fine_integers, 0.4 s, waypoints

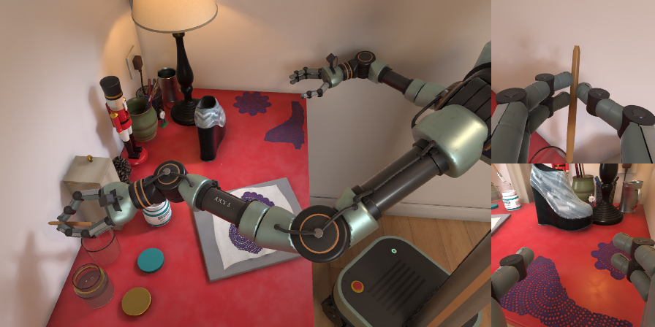R 631 34 126, 40 90 -19, 91 -41 -1, 80, tips 0 -49 145, 12 48 147, -12 48 147. L 513 848 242, 39 90 -22, 85 -26 46, 3, tips 0 11 145, 12 -8 146, -12 -9 146. Camera -47 835 889, 52 -43 -74, -64 -77 0
63148,3357,12594,-16816,-10831,-13833,7970,0,-4906,14548,1151,4780,14681,-1152,4769,14668,51289,84761,24170,-14698,-15994,-16466,252,0,1094,14486,1151,-826,14649,-1152,-909,14611

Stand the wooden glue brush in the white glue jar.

63139,3343,12605,-16817,-10833,-13839,8023,0,-4971,14536,1151,4853,14667,-1151,4805,14667,51872,69086,24223,-14675,-13650,-18972,0,0,-107,13954,1152,123,14269,-1151,-82,14256
